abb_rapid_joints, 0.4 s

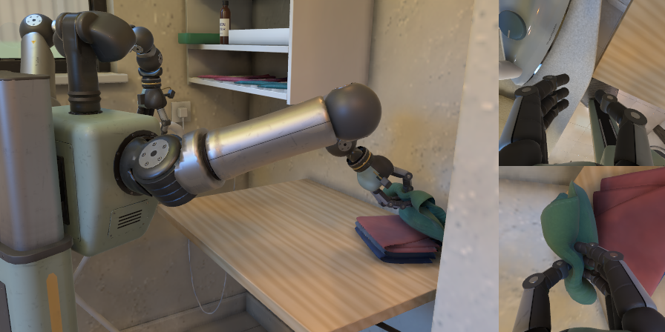R joints 134 59 -132 109 -78 -30 -3, 610 -497 122, 55 -51 -66, -49 45 -75, 9, tips 0 -19 144, 23 -2 145, 0 7 145, -23 1 144. L joints -22 141 47 115 -76 45 -117, 451 252 215, 4 0 -100, 1 -100 0, 40, tips 0 30 145, 23 -28 147, 0 -28 147, -23 -28 147. Torso joints 548. Camera -492 -871 499, 76 60 -26, 62 -78 1
T_ROB_R: MoveAbsJ [133.6,58.8,-131.9,109.3,-77.7,-29.8,-3.5], vmax, fine, tool0;
T_ROB_R: g_MoveTo 8.9;
T_ROB_R: Set_thumb [0.0,-19.2,143.6];
T_ROB_R: Set_index [23.0,-2.1,144.9];
T_ROB_R: Set_middle [0.0,7.5,144.7];
T_ROB_R: Set_ring [-23.0,0.9,144.0];
T_ROB_L: MoveAbsJ [-21.8,141.1,47.0,114.6,-75.8,44.6,-117.0], vmax, fine, tool0;
T_ROB_L: g_MoveTo 40.1;
T_ROB_L: Set_thumb [0.0,29.6,145.0];
T_ROB_L: Set_index [23.0,-27.7,146.8];
T_ROB_L: Set_middle [0.0,-28.2,146.7];
T_ROB_L: Set_ring [-23.0,-28.1,146.8];
Set_torso [548.4];

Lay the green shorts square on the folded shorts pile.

T_ROB_R: MoveAbsJ [133.4,58.8,-131.8,110.3,-78.2,-29.6,-2.1], vmax, fine, tool0;
T_ROB_R: g_MoveTo 0.0;
T_ROB_R: Set_thumb [0.0,9.1,128.7];
T_ROB_R: Set_index [23.0,-15.6,137.2];
T_ROB_R: Set_middle [0.0,-5.8,139.2];
T_ROB_R: Set_ring [-23.0,-9.9,139.0];
T_ROB_L: g_MoveTo 40.3;
T_ROB_L: Set_thumb [0.0,29.2,144.5];
T_ROB_L: Set_index [23.0,-27.6,146.9];
T_ROB_L: Set_ring [-23.0,-28.0,146.9];
